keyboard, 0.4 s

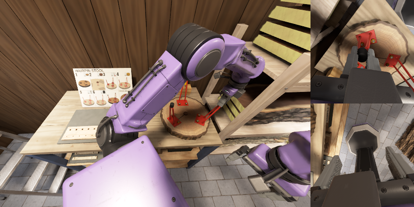R 284 387 48, 0 100 0, 53 0 -85, 94. L 363 418 372, 1 100 1, -83 1 -55, 21. Base. Head 58 49. Camera 665, 0 75 66, 100 0 0

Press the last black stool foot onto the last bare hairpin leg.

L> r13 x21
